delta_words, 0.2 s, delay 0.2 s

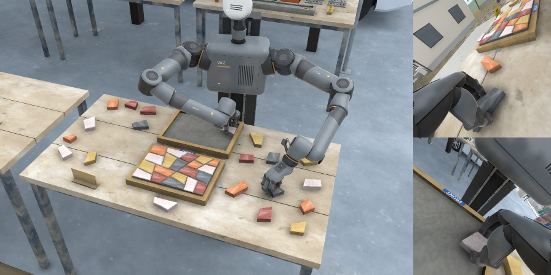R 107 1175 1536, 0 100 0, 37 0 93, 41, tips 17 14 124, 26 72 125, 6 72 125, -14 43 56. L 267 1199 1159, 0 100 1, 86 -1 51, 36, tips 17 -18 124, 26 -71 125, 6 -71 124, -13 -41 64. Base. Camera 1190, 0 63 78, 100 0 0

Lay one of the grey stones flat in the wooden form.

R down 1 tipaway 0 close 14t500504500i500498500m500498500r500500500 L left 2 up 8 away 2 cw 1 close 15t501483497i499508498m500509498r500500495 B500500500
